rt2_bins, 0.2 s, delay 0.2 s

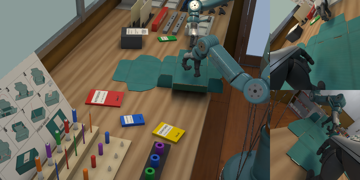R 453 -247 16, 0 21 -98, 0 98 21, 29, tips 16 16 107, 16 78 107, 6 43 75. L 457 27 35, 0 0 -100, -64 77 -1, 34, tips 17 -14 112, 16 -83 115, 6 -43 81. Base. Camera 471 1474 879, 14 -82 -55, -99 -17 1

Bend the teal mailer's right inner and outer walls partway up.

0 128 128 128 128 128 128 177 128 128 128 128 128 128 128 128 128 128 128 128 128 128 128 0 129 129 128 129 127 128 128 121 129 128 128 128
